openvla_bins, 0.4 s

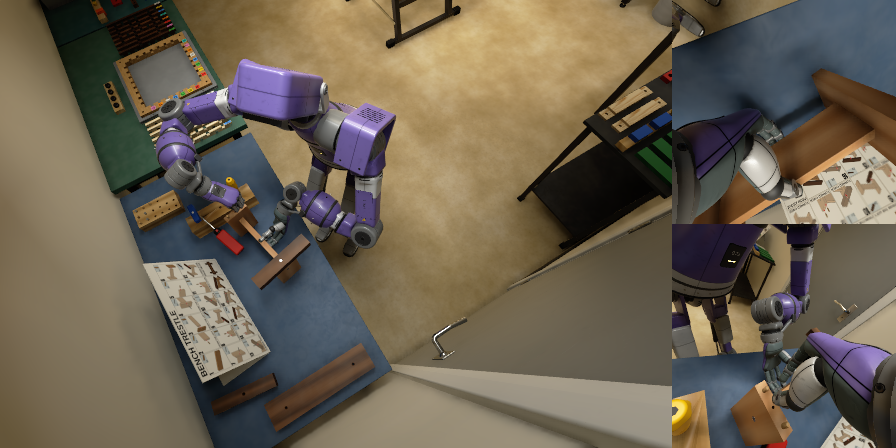R -345 -69 1219, 6 36 93, 97 22 -14, 7, tips 14 30 125, 15 63 126, 6 43 74, -10 40 66. L -262 68 1298, -70 68 -21, -8 -37 -93, 63, tips 16 -9 124, 21 -87 126, 4 -87 125, -13 -87 121. Base. Camera 2111, -6 -36 -93

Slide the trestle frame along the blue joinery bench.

128 127 128 128 128 128 19 128 128 128 128 128 128 128 128 128 128 128 128 153 135 122 128 128 128 128 127 128 128 128 128 128 128 128 128 128 128 128 128 128 128
